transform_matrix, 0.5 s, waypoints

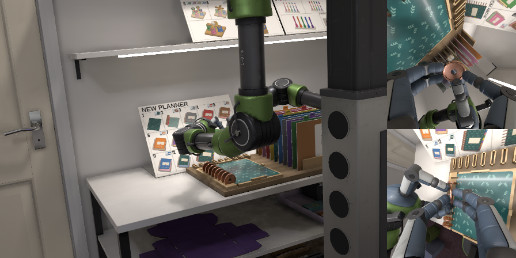R 499 61 956, 43 51 -75, 20 -86 -47, 6, tips 0 -12 145, 12 10 147, -12 10 147. L 506 73 934, 25 -87 -43, 67 -17 73, 31, tips 0 27 129, 12 -21 130, -12 -21 130. Base. Camera -832 767 1295, 90 -38 -21, -40 -91 -8
right matrix: 0.882 0.203 0.426 0.499 -0.049 -0.859 0.509 0.061 0.470 -0.470 -0.748 0.956; gripper: 0.006; thumb: 0.000 -0.012 0.145; index: 0.012 0.010 0.147; middle: -0.012 0.010 0.147
left matrix: 0.702 0.667 0.249 0.506 0.469 -0.170 -0.867 0.073 -0.536 0.726 -0.432 0.934; gripper: 0.031; thumb: 0.000 0.027 0.129; index: 0.012 -0.021 0.130; middle: -0.012 -0.021 0.130
base: 0.000 0.000 0.000

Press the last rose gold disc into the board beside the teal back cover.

right matrix: 0.882 0.203 0.426 0.498 -0.049 -0.859 0.509 0.061 0.470 -0.470 -0.748 0.956; gripper: 0.000; thumb: 0.000 0.018 0.126; index: 0.012 -0.015 0.133; middle: -0.012 -0.015 0.133
left matrix: 0.703 0.666 0.250 0.506 0.469 -0.170 -0.867 0.073 -0.535 0.726 -0.432 0.934; gripper: 0.016; thumb: 0.000 0.024 0.128; index: 0.012 -0.019 0.129; middle: -0.012 -0.019 0.129
